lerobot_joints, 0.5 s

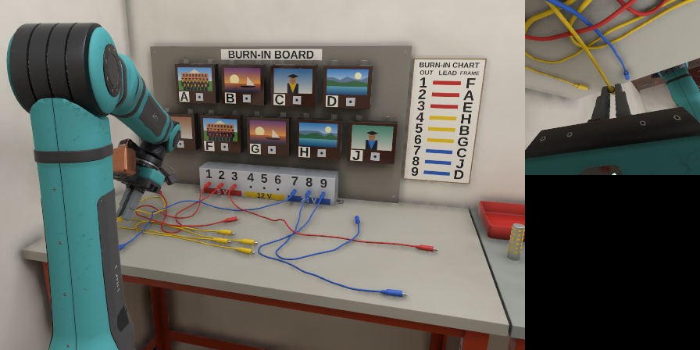R joints -26 1 115 21 99 -150, 430 265 864, -63 8 -77, -13 -99 1, 11. Camera -325 -465 1277, 86 41 -30, 43 -90 -1
{"j1.pos": -25.8, "j2.pos": 0.6, "j3.pos": 115.0, "j4.pos": 20.6, "j5.pos": 98.6, "j6.pos": -149.8, "grip.pos": 10}

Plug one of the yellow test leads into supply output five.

{"j1.pos": -15.3, "j2.pos": -2.4, "j3.pos": 112.8, "j4.pos": 32.0, "j5.pos": 95.3, "j6.pos": -130.5, "grip.pos": 0}
